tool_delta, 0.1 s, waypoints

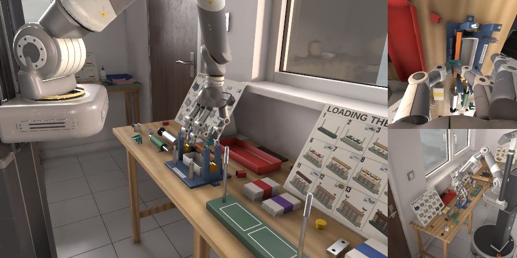R 68 330 922, -2 100 0, -87 -2 -50, 0, tips 0 -14 175, 30 95 176, 0 10 177, -30 94 176. Base. Camera 463, 0 32 95, 100 -2 0

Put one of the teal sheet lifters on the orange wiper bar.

R500501487500501499499t500503499i500500500m500494498r500500500 B500500501
